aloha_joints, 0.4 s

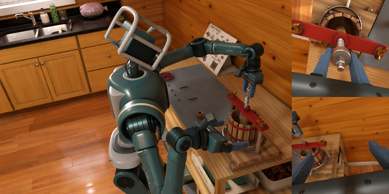R joints 15 44 50 142 -93 95 7, 353 -330 438, 87 39 -31, 41 -91 0, 110. L joints 102 12 -86 65 -82 101 -107, 536 44 336, 0 0 -100, -32 95 0, 35. Torso joints 420. Base. Camera 131 -982 1047, -6 83 -55, 99 0 -10
[1.788, 0.205, -1.493, 1.141, -1.430, 1.768, -1.862, 0.32, 0.256, 0.764, 0.876, 2.477, -1.630, 1.661, 0.119, 1.00, 0.420, 0.000, 0.000, 0.000]

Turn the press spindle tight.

[1.766, 0.202, -1.461, 1.147, -1.458, 1.790, -2.738, 0.00, 0.256, 0.764, 0.877, 2.477, -1.629, 1.662, 0.120, 1.00, 0.420, 0.000, 0.000, 0.000]
